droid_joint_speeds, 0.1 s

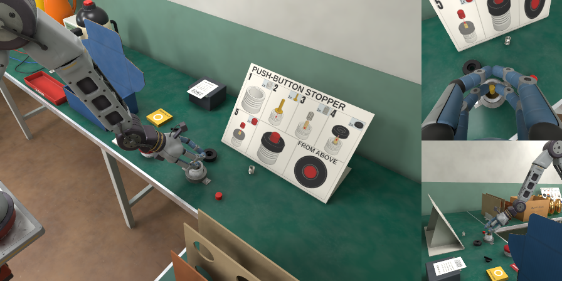R joints 28 33 127 1 -28 89, 839 -293 86, 65 -36 -67, -48 -88 0, 0, tips 18 -5 146, 18 8 146, -18 12 147, -18 -11 147. Torso joints 361. Base. Camera 336 -761 811, 56 46 -69, 64 -77 0

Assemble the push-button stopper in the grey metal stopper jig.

[0.00, 0.02, 0.00, 0.00, -0.02, 0.00, 1.00, 0.000, 0.000, 0.000, 0.000, 0.000, 0.000, 0.000, 0.000, 0.000, 0.000, 0.000, 0.000, 0.000, 0.000, 0.000, 0.00]
